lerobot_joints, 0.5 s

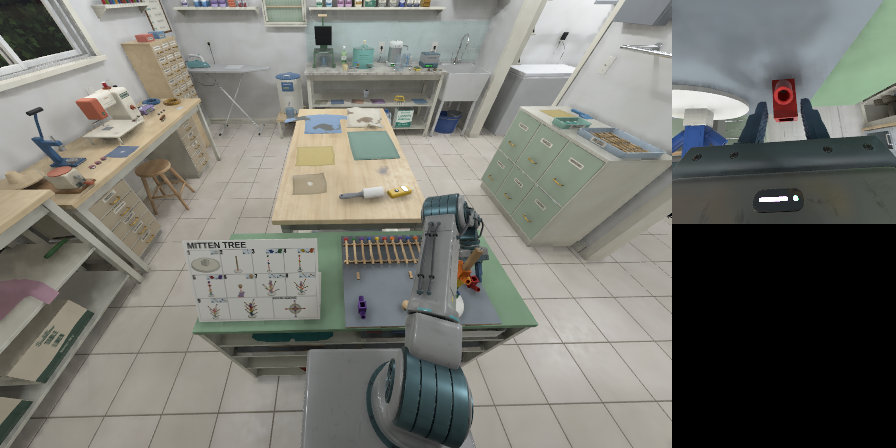R joints 17 75 -31 67 0 77 136, 435 -371 848, -70 -10 -70, 13 -99 0, 40. Torso joints 592. Base. Camera 4 149 1605, 69 -1 -72, -1 -100 0
{"j1.pos": 17.2, "j2.pos": 74.6, "j3.pos": -31.0, "j4.pos": 66.7, "j5.pos": 0.2, "j6.pos": 77.2, "j7.pos": 136.3, "grip.pos": 36, "t1.pos": 592.1, "forward.pos": 0.0, "left.pos": 0.0, "turn_left.pos": 0.0}

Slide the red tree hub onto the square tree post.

{"j1.pos": 17.3, "j2.pos": 75.5, "j3.pos": -30.8, "j4.pos": 66.5, "j5.pos": 0.5, "j6.pos": 76.5, "j7.pos": 136.6, "grip.pos": 0, "t1.pos": 592.1, "forward.pos": 0.0, "left.pos": 0.0, "turn_left.pos": 0.0}
